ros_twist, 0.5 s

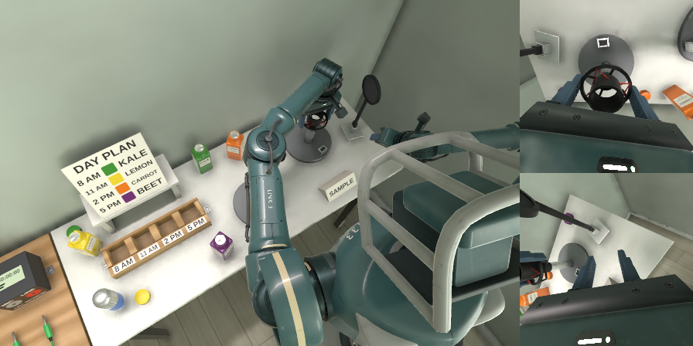R 423 -238 137, 58 -2 -82, -49 -81 -33, 41. L 545 -64 143, -1 0 -100, -8 100 0, 82. Base. Camera 3 292 1040, 41 -14 -90, -28 -96 2

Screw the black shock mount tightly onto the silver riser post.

right_twist: {linear: {x: 0.000, y: 0.000, z: 0.000}, angular: {x: 0.00, y: 0.00, z: 0.00}}
right_gripper: {position: 0.041}
left_twist: {linear: {x: 0.002, y: 0.004, z: 0.003}, angular: {x: -0.03, y: -0.01, z: -1.46}}
left_gripper: {position: 0.079}
cmd_vel: {linear: {x: 0.000, y: 0.000}, angular: {z: 0.000}}
